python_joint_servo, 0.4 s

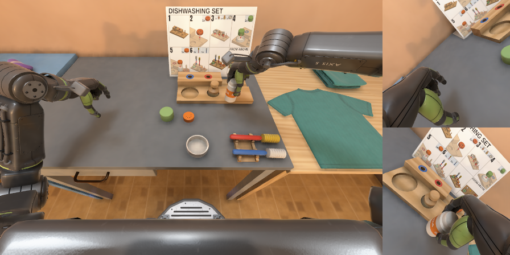R joints 114 44 -114 106 -108 57 -117, 540 -166 949, 0 1 -100, 99 12 0, 39, tips 15 18 124, 23 73 125, 6 71 125, -10 43 56, -22 42 51. L joints 26 43 4 126 47 -101 18, 451 315 948, 11 -1 -99, -99 10 -11, 48, tips 15 -4 124, 15 -90 126, 6 -44 74, -10 -40 66, -21 -39 60. Torso joints 349. Base. Head 0 54. Camera 95 0 1307, 58 0 -81, 0 -100 0
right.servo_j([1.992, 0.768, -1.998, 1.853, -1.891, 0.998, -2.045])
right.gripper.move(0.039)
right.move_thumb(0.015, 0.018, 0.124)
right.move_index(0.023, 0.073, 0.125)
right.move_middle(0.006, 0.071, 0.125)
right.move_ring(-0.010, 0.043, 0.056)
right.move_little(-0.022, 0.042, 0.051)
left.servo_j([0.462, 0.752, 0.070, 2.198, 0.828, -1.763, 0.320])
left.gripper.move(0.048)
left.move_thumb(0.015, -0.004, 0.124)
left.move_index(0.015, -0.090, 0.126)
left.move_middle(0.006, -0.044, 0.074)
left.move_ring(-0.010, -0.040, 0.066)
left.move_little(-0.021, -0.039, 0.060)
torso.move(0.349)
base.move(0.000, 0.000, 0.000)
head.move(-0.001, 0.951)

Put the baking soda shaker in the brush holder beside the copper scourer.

right.servo_j([1.945, 0.751, -1.989, 1.672, -1.829, 0.945, -2.202])
right.gripper.move(0.024)
right.move_thumb(0.016, 0.039, 0.119)
right.move_index(0.023, 0.062, 0.122)
right.move_middle(0.006, 0.061, 0.122)
right.move_ring(-0.010, 0.043, 0.055)
right.move_little(-0.021, 0.042, 0.051)
left.move_middle(0.006, -0.044, 0.073)
head.move(0.001, 0.950)
